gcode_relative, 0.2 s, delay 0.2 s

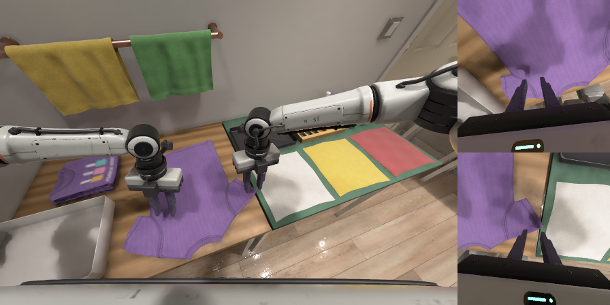R 403 -85 843, -14 -5 -99, 29 -96 1, 35. L 319 200 843, -25 5 -97, -1 -100 -5, 35. Base. Head 0 50. Camera 147 0 1336, 64 0 -77, 0 -100 0

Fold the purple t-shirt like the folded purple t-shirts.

T1 G91 G1 X1.0 Y2.6 Z-0.3 A0.0 B0.0 C0.4 S35.4
T2 G91 G1 X-0.6 Y1.9 Z0.1 A0.0 B0.0 C0.4 S35.4
